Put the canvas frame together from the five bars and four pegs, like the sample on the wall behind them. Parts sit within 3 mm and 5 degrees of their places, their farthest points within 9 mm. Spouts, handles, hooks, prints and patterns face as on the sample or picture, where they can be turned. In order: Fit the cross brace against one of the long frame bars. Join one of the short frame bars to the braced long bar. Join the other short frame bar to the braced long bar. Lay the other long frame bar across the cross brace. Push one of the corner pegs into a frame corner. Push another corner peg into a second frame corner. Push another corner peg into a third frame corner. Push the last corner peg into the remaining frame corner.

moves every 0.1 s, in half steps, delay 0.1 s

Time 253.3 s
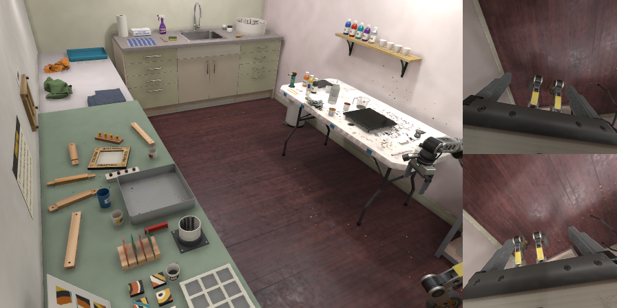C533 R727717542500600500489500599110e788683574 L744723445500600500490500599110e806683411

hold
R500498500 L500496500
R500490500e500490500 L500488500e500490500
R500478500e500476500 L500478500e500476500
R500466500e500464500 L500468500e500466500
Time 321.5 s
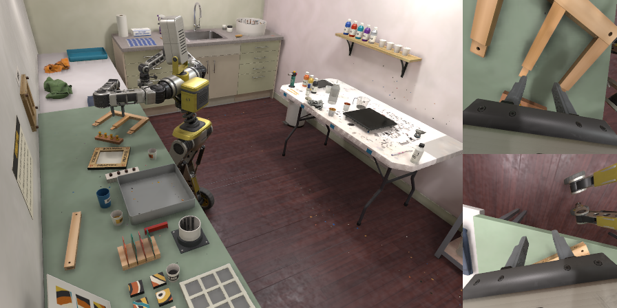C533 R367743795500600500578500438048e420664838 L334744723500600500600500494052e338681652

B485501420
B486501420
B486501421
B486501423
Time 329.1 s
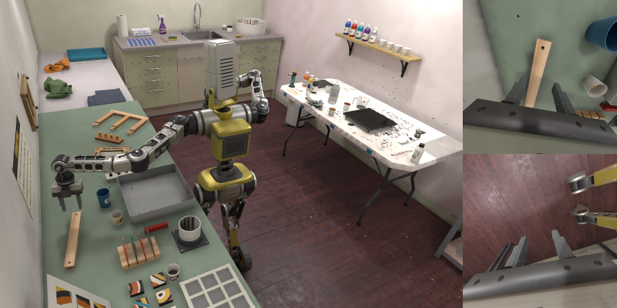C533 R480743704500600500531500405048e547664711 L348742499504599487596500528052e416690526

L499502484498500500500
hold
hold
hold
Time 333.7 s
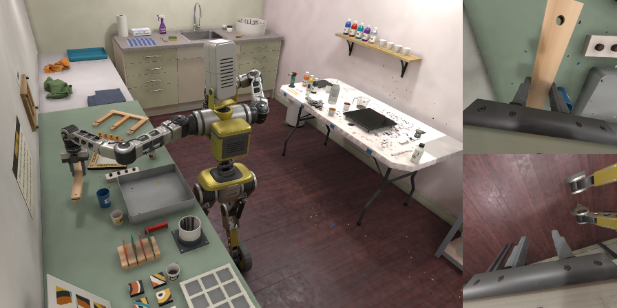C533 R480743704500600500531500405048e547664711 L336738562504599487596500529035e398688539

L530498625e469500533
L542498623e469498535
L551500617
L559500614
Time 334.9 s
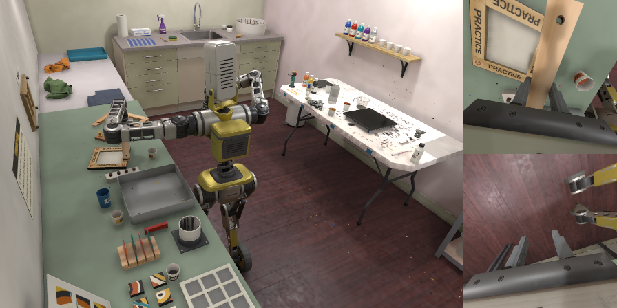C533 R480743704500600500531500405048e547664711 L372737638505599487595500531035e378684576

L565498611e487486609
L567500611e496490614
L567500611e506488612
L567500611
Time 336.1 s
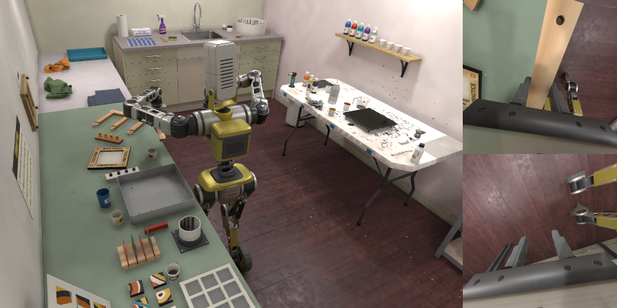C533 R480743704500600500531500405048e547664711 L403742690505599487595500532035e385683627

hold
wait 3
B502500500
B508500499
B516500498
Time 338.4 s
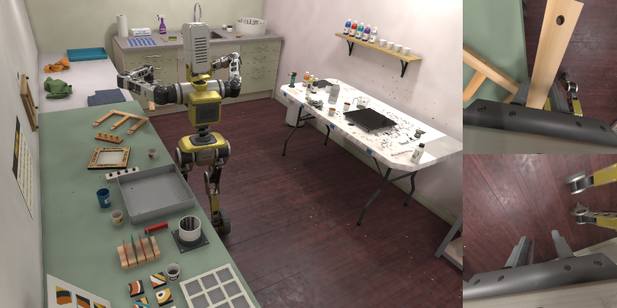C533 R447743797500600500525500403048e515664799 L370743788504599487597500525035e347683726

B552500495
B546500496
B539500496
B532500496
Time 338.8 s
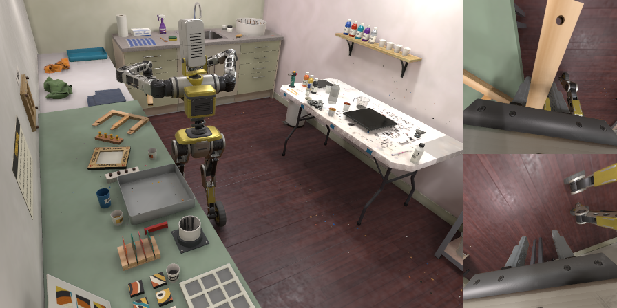C533 R441743816500600500523500403048e509664817 L363743808504599486597500524035e340683747

B524500497
B516500499
B508500500
B502500503
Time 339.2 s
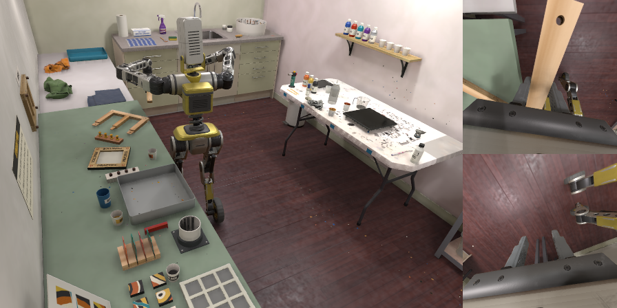C533 R439743823500600500523500403048e507664824 L361743816503599486597500523035e338683755

B501500510
B503500520
B505500530
R498500500 L498500498500498500500 B506500538
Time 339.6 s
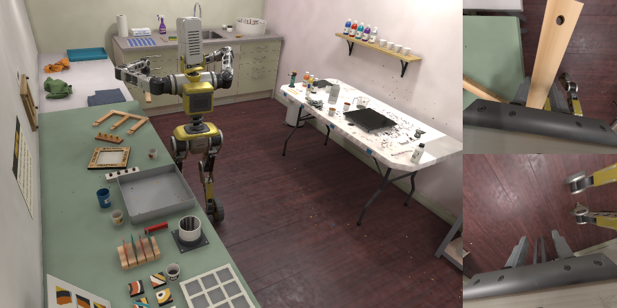C533 R433743823500600500528500404048e501664828 L356742812504599487596500528035e336683749

B507500546
B509500554
R498500500 B510500561
B510501567
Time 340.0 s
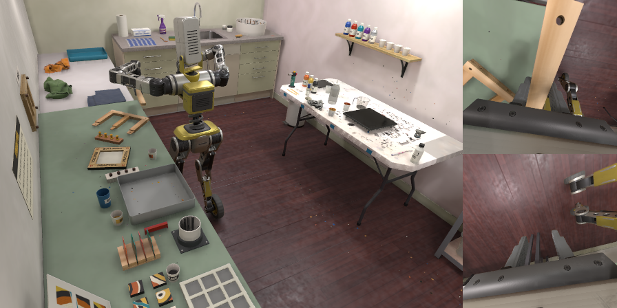C533 R415743821500600500543500410048e482664837 L341742798506599488590500544035e331683732

L500500498 B511501572
R500500498 B511501576
B512501579
L500500500 B512501581
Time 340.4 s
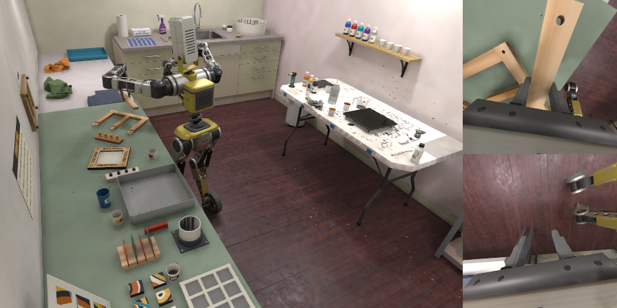C533 R392743814500600500562500422048e453664844 L325742774509599490577500563035e330683708

B512501582
B512501581
B512501579
B511501576
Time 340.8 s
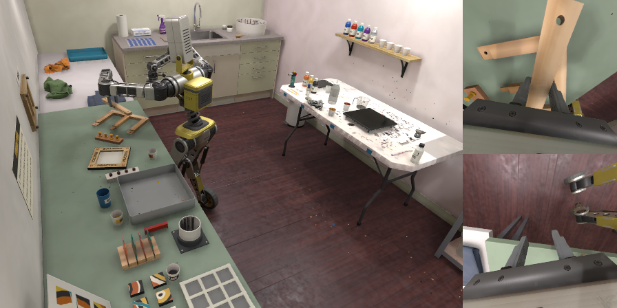C533 R368743800500600500580500439048e420664844 L313743745511599492560500580035e334683682

B511500572
B510500567
B509501562
B508501555
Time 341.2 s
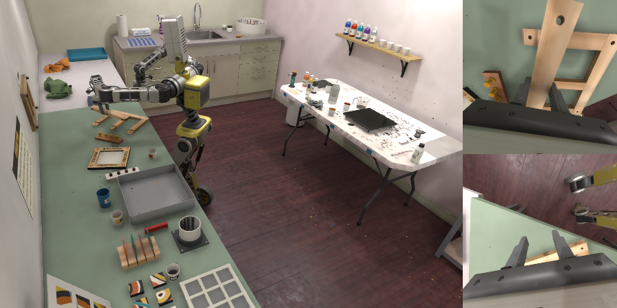C533 R352743784500600500590500457048e394664838 L310743719512599494542500591035e343683662

B507500547
L500498502 B506500539
B505500531
R500500502 B503500521
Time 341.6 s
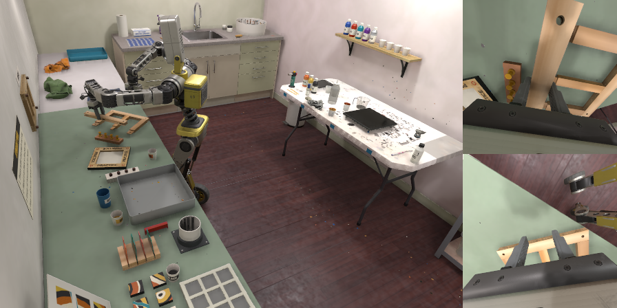C533 R344743773500600500595500469048e379664832 L310742703513599496530500595035e350683651

L500500502 B502500511
L501498504
hold
hold
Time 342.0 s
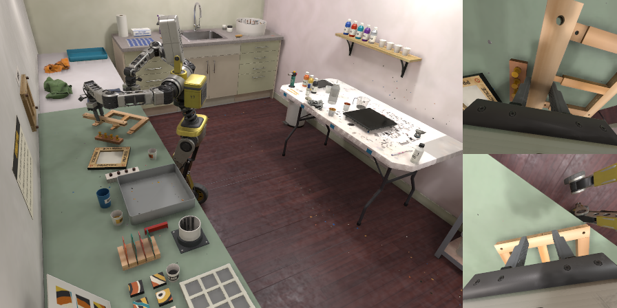C533 R343743772500600500596500471048e377664831 L310742701513599496528500596035e351683650

hold
R497514496500500500522 L501512504500502500500
R492530491 L501530508
R486552486500502500500 L504558510
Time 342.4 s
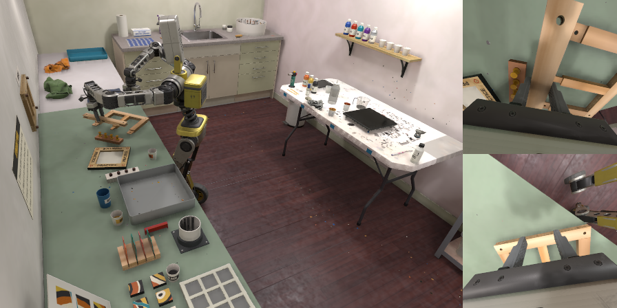C533 R342746771500600500596500471070e376666830 L310745702513599496529500596035e351684650

R483566482 L504578512500502500500
R485558484 L504584514
R488538490 L504574514
R495516493 L504550510
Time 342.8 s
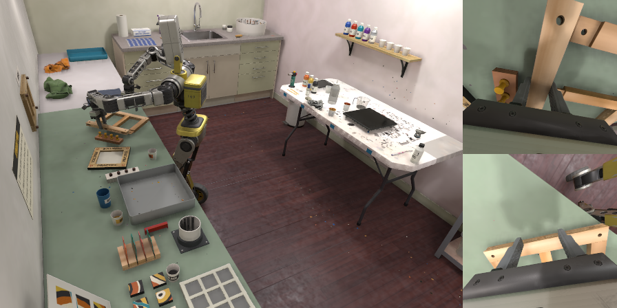C533 R339758768500600500595500470070e371673825 L311762705513599496530500595035e350692653

R499504496 L502528502
R500500500 L500512500
hold
L500500502500500500500
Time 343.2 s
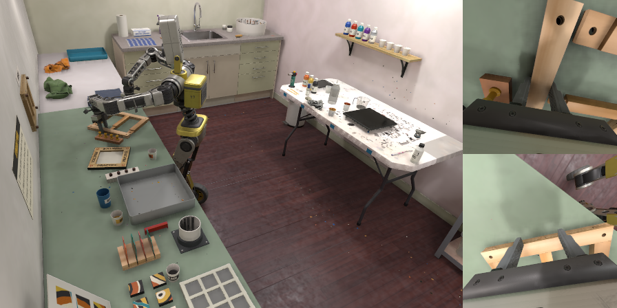C533 R339758767500600500595500470070e371673825 L311766705513599496530500595035e350694654

L500500500
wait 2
R500514498
R502528498
R502536498
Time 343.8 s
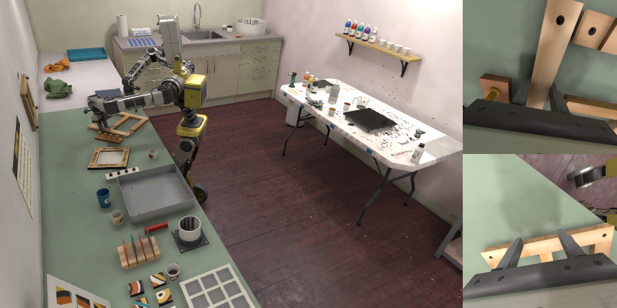C533 R339760767500600500595500470070e370675824 L312766705513599496530500595035e350694654

R500532498
R500520498
hold
R500500500
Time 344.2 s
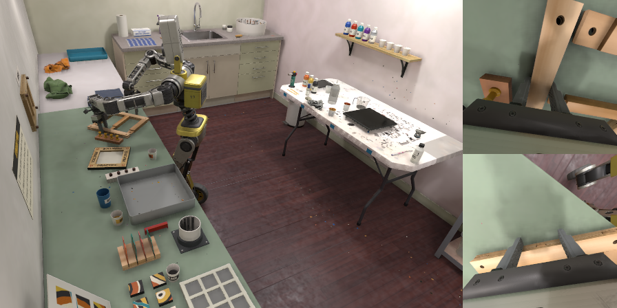C533 R339766767500600500595500470070e370678823 L311766705513599496530500595035e350694654

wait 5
R498500498 L503500504e498494502
R497500494 L505500505e498494502
L506500509e498494502
R499500496 L504500510e499500504
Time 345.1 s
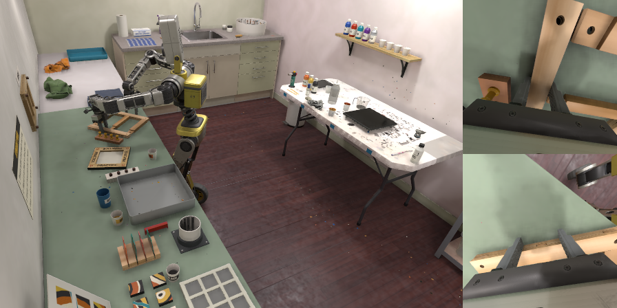C533 R339766766500600500595500470070e369678822 L312766706513599496530500595035e349693655

R497498492498500500500 L505500515502500500500
R496498486496500503500 L505498519504498499500
R495498483494500503500 L508498523506498499500
R494496477492500503500 L511498533
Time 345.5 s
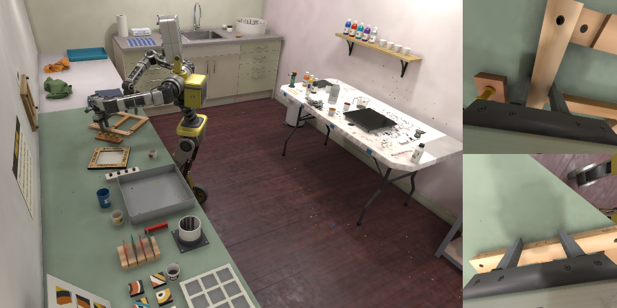C533 R339766766500600500596500470071e369678822 L312766707513599496530500595035e349694655

L512498537508496499500
L512498539
L506498527
L508498527
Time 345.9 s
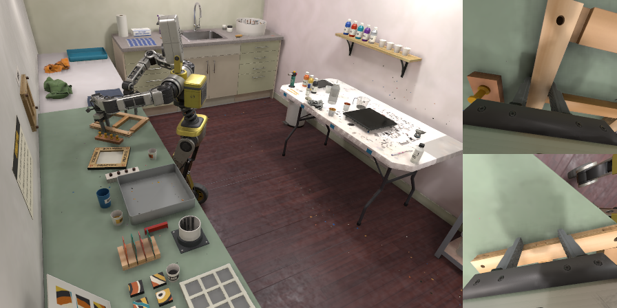C533 R338766765500600499596500471071e369678822 L313766710513599496532500595035e349694657

L508498527
hold
hold
L517498530508488499500
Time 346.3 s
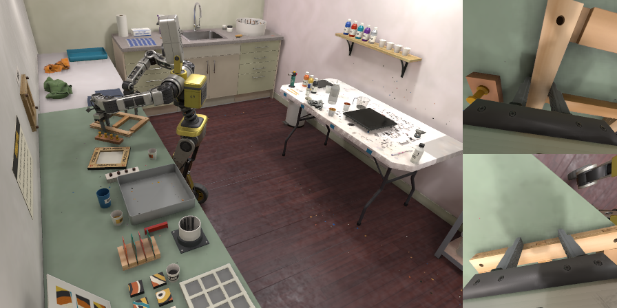C533 R339766765500600500596500472071e369678822 L313766710513599496532500595035e348694657

L526498534508486499500
L525498541
L519498543
R492498475 L518498548
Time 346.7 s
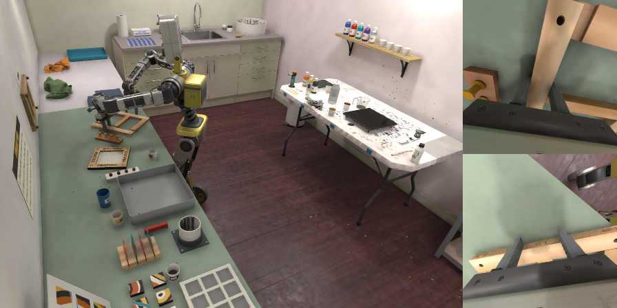C533 R339766766501600501596500472071e369678822 L315766711512599494529502596035e348694657

L518498550
R491496467488504504500 L517498552
R488496463487504506500 L516498550514492496500
L516498546
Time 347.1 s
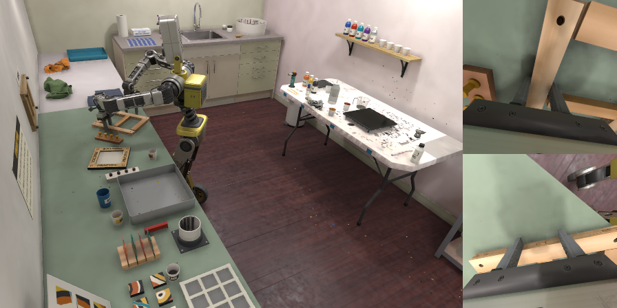C533 R339766766500600500596500472071e369678823 L316766714513599495529501596035e348694659

hold
R492496473490504504500 L511498529510494496500
R493498481494504503500 L509498519508496497500
R494500489496504503500 L506498509504496497500
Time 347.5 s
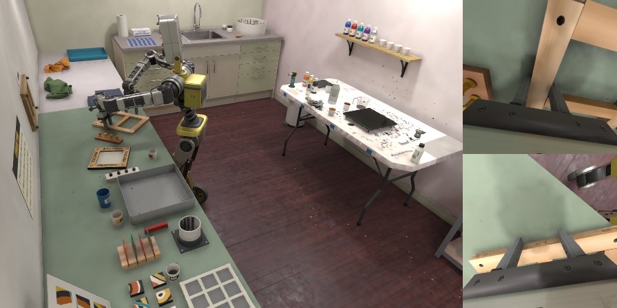C533 R339766766500600500596500472071e369678822 L316766715513599495528501596035e348695658

R495502497498506502500 L503500504502498498500
R498502498 L502500502
R498502498498504500500
hold
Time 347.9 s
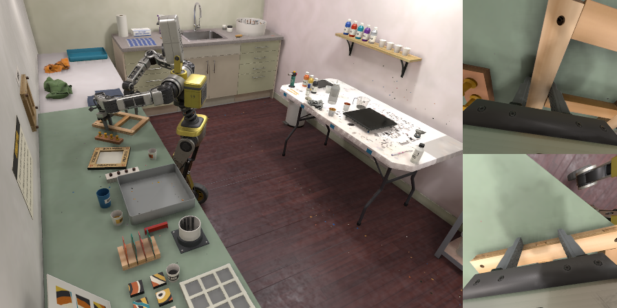C533 R339766766500600500596500471071e369678822 L316766714513599495528501596035e348695658

hold
R496498488496502503500 L504498510504498497500
R495498481494500503500 L506498515506496497500e498494502
R492496473490500504500e496496490 L510498525510496496500
R491494467489502506500e496494490 L512496535512494496500
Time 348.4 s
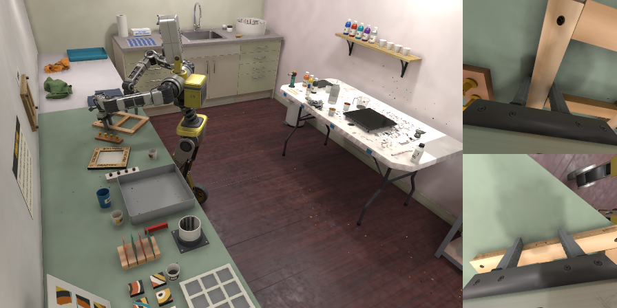C533 R339766766500600500596499472071e369677822 L316766714513599496528501596035e348694658

R491494467e497502494 L514496538
R490494465e497504494 L515496540
R490492461487502506500e497500492 L515496544514494498500
R487492456485502506500e497502492 L518496550
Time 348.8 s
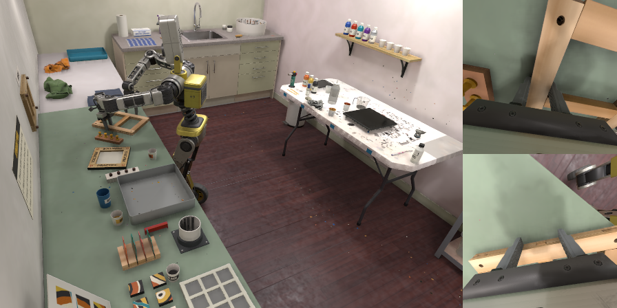C533 R339766766500600500596500472071e369677822 L316766714513599496528501596035e348694658

L518496552
L518496550
R490494465489502506500 L514496538512494496500
R492496477492504503500 L510498527508496497500
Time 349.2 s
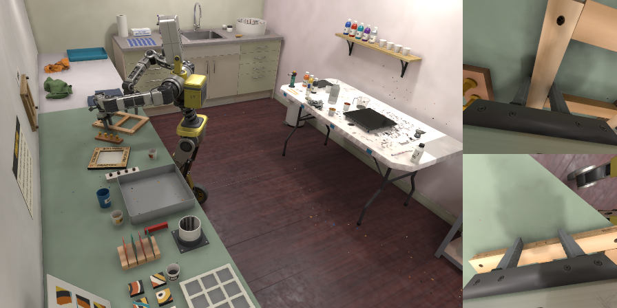C533 R339766766501600500596500472071e369677822 L316766714513599496528501596035e348694658

R494498489494504503500 L506498513504496497500
R496500499498504502500 L505500503502498498500
L502500502
R496500499
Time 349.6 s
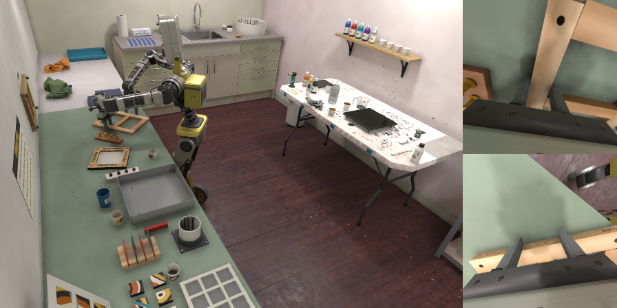C533 R339766766500600501596500471071e369677821 L316766714513599496528500596035e348694658

R498500498
hold
L502500502500498500511
R498492500
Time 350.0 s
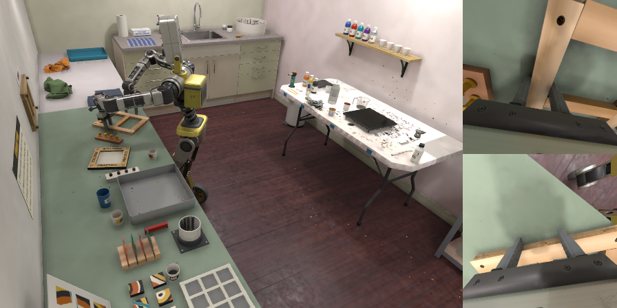C533 R339766766500600500595500470071e369677822 L316766715513599496528500596047e348694658

R501482504
R501472506 L500494500502500498500
R503464508 L500486500
R511450518 L500478498500500500500
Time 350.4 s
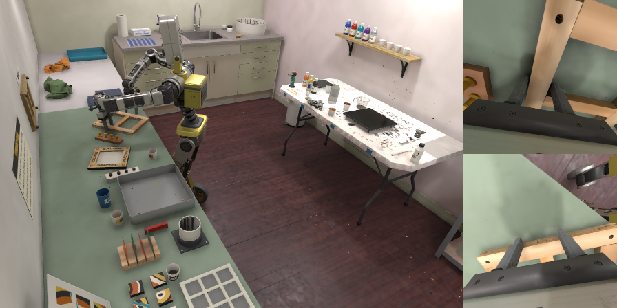C533 R339760767500600500595500470070e371674824 L316765715514599496527500596046e348693658

R522440537 L502470498
R539446565 L505448493
R553460589 L513432480500500502500
R561470604e583478590 L530440449501500504500
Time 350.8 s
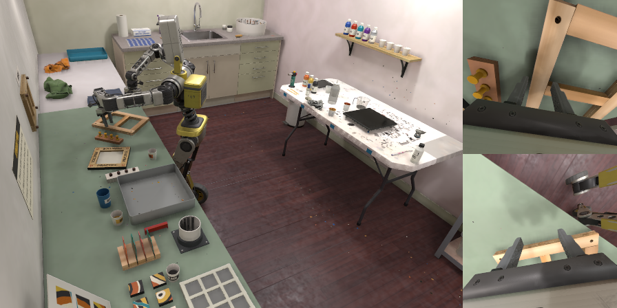C533 R347749780499600500595500470070e381667838 L318754713513599496527500596046e349689654

R562476606e595486588 L550460419501500506500
R564480605e604500582 L559480401503500506500
R564482607502498498500e613510575 L562494395503500506500
R564482607e625536571 L564500394501500506500
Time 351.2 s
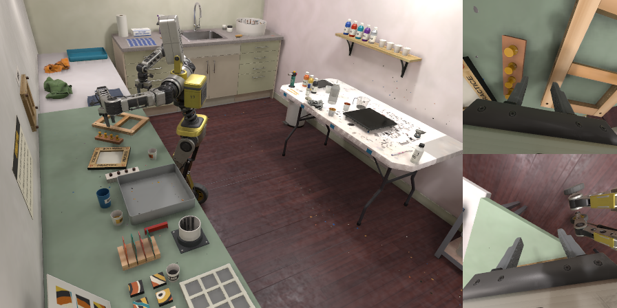C533 R360744803499600499595500470070e404666856 L330749693508600498527500596046e363686632

R561482604e632554562 L564502394501500506500
R558484596e622550541 L564502394501500506500
R548486581e601540522 L564502394501500506500
R534490557e571530511 L564502394501500508500
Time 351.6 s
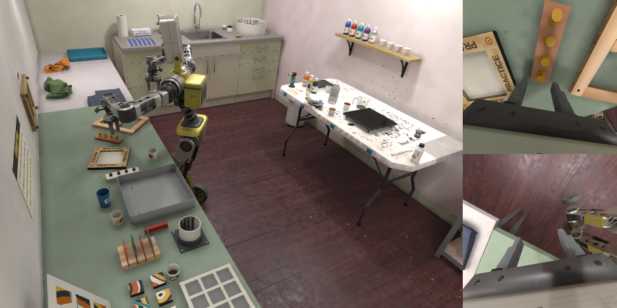C533 R372740823499600499596500471070e430677866 L344749670502600500527500596046e387686614

R520496537 L562502395501500508500
R509498519 L562500395501500506500
L562500395501500506500
L564500392501500506500e647504507
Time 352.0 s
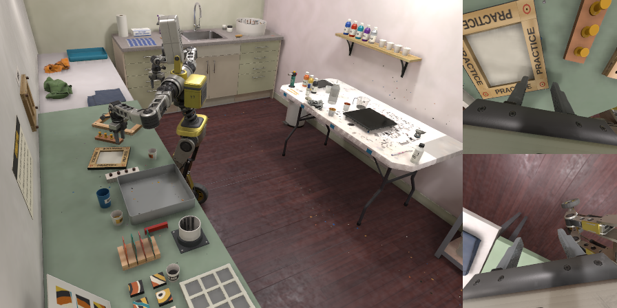C533 R375739828500600500596500471070e436680866 L357749647496600501528500596046e420685608

L564500392501498506500e639510520
L562500395501498508500
L562502395501500508500
L564502394501500506500e594500540
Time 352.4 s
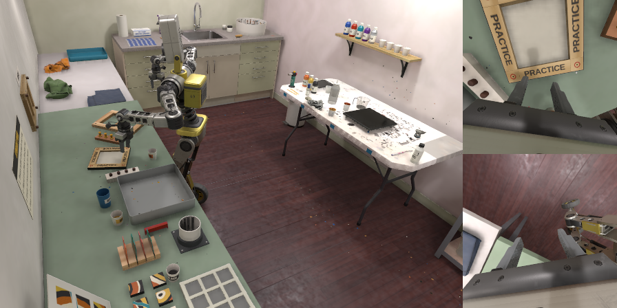C533 R375739828500600500596500471070e436679866 L371749624490600503527500596046e447686614

L562500397501500506500e575506539
L556504408501502506500e554506532
L546508422e536504523
L532510446
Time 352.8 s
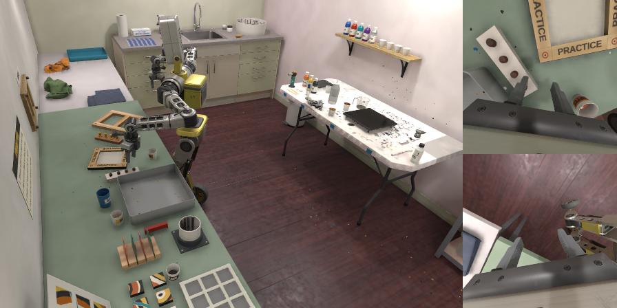C533 R375739828500600500596500471070e436679866 L383750604486599504528500596046e460688621

L521510468
L510506486
hold
hold
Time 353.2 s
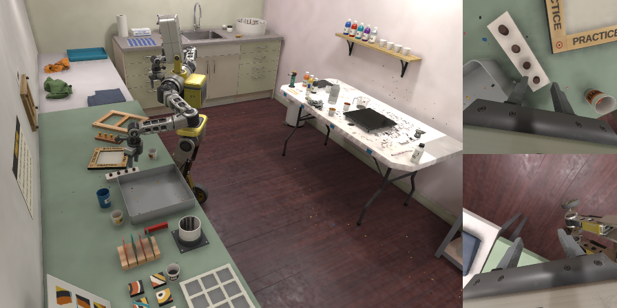C533 R375739828500600500596500471070e436679866 L386751600487599504528500596046e461688622

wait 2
L501508494500498500486
L503518491
L503528491
L501532494
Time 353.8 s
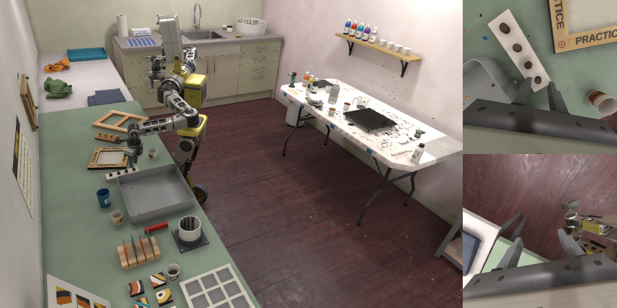C533 R375739828500600500596500471070e436679866 L386754599487599504527500596032e461688621

L499526496
L500520500
hold
L500502500
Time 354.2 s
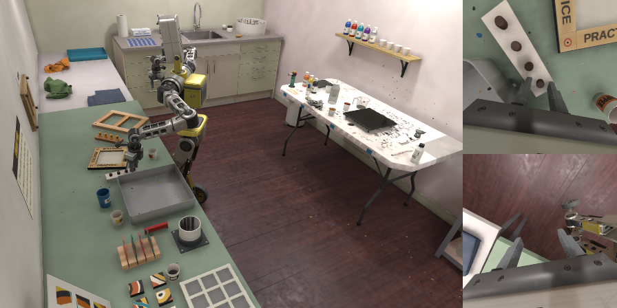C533 R375739828500600500596500471070e436679866 L387759598487599504527500596032e460689621

L500500500
hold
L500500500500500500468
hold
hold
